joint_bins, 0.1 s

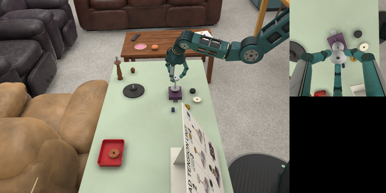R joints -5 31 71 -23 -69 -144, 609 10 121, 0 0 -100, -87 49 0, 40, tips 0 -27 152, 25 14 152, -25 14 152. Torso joints 813. Base. Camera 294 960 844, 36 -67 -65, -91 -41 -7

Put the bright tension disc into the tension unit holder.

128 128 125 128 131 129 44 128 128 128 128 128 128 128 128 128 128 128 128 128
